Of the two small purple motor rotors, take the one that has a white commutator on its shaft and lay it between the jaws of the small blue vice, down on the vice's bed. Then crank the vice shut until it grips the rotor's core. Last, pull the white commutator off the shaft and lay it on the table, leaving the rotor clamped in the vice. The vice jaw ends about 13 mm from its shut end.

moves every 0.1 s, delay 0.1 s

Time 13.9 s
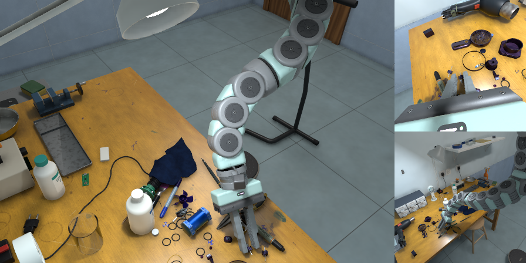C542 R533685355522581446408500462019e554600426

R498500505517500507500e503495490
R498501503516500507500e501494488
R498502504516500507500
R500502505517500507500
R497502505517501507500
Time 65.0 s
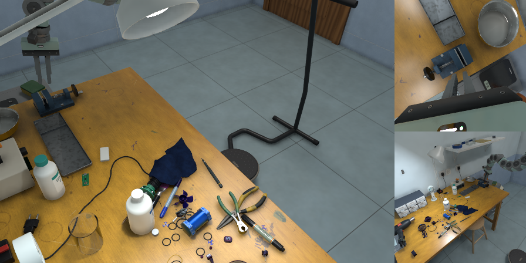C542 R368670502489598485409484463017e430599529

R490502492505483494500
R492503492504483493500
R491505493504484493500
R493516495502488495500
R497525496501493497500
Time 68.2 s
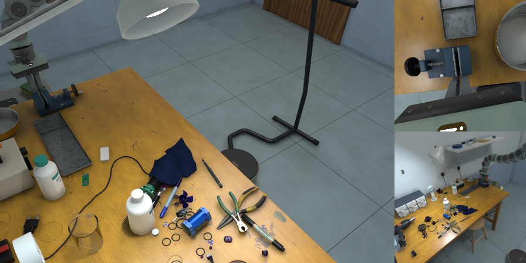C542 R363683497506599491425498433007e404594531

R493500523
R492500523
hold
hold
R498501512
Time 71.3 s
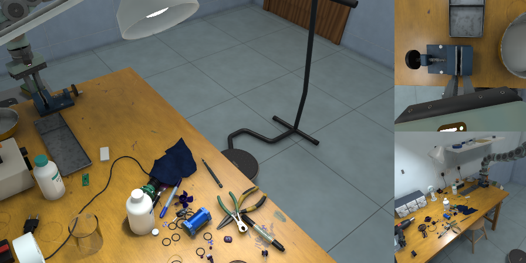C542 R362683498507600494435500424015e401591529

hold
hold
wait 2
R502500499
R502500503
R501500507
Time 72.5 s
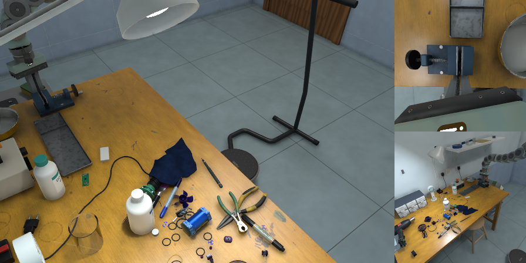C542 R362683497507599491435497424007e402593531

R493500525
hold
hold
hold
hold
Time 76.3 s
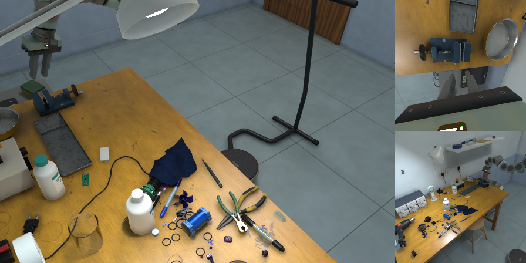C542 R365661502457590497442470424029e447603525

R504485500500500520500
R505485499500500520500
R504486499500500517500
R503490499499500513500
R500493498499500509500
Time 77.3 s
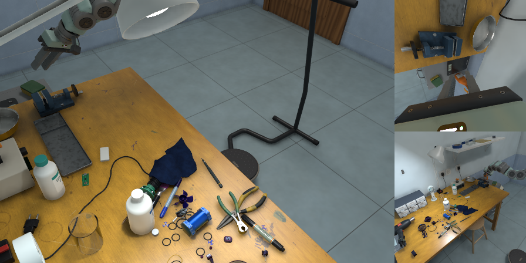C542 R368654502430571497455452425029e467609532

hold
hold
hold
hold
hold
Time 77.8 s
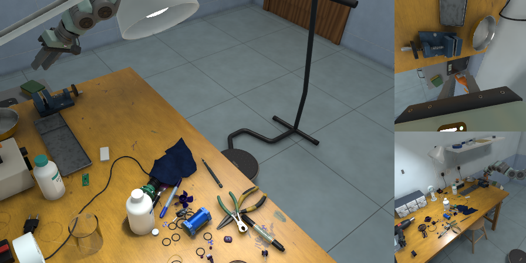C542 R368654502430571497455452425029e467609532

done
